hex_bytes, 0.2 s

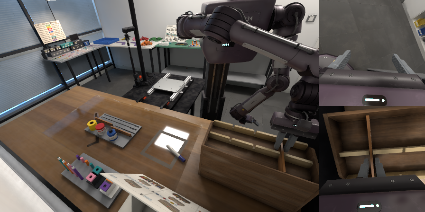R 390 466 327, -9 98 -15, -88 0 48, 16. L 623 853 833, 68 72 14, 54 -36 -77, 110. Base. Camera 1576, -6 60 80, 100 10 0

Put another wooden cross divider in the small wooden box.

8008096737F57FA81BDA7800800800800800800000800800800
